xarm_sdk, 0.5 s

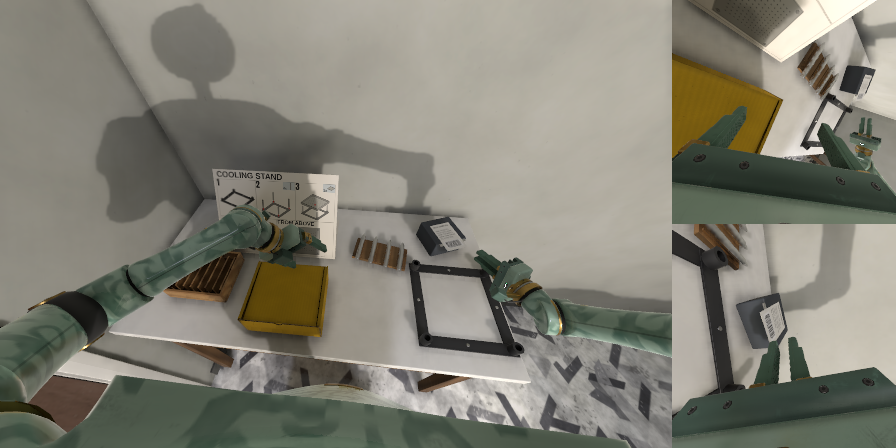R 514 -387 133, 89 36 -26, 24 9 96, 14. L 437 121 178, 24 -52 -82, 20 -80 57, 100. Base. Head 6 49. Camera 105 7 702, 66 7 -75, 10 -99 0
right.set_servo_cartesian([514.3, -386.7, 133.3, 105.2, -0.2, 112.0])
right.set_gripper_position(109)
left.set_servo_cartesian([436.7, 121.4, 178.2, 145.4, -5.0, 17.2])
left.set_gripper_position(770)
base.move(0.0, 0.0, 0.0)
head.move(5.7, 48.7)

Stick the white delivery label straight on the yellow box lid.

right.set_servo_cartesian([549.4, -370.2, 98.5, 105.2, -0.2, 111.5])
right.set_gripper_position(248)
left.set_servo_cartesian([436.6, 121.9, 178.1, 145.4, -5.0, 17.2])
head.move(5.6, 48.6)
